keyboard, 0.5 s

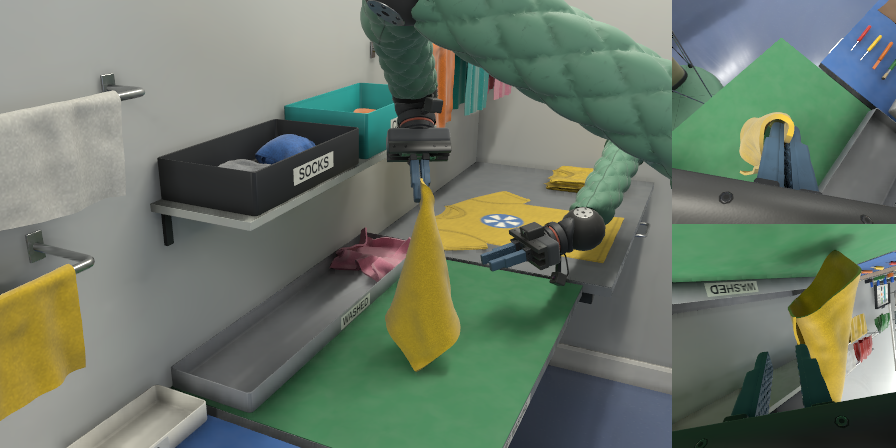R 300 544 1261, -94 21 -28, 29 1 -96, 24. L 145 372 1162, 1 77 -64, -100 0 -2, 3. Base. Camera 684, 0 34 94, 100 1 0

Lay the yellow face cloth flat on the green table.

R> a46 f8 s27 i1 e3 l5 L> a1
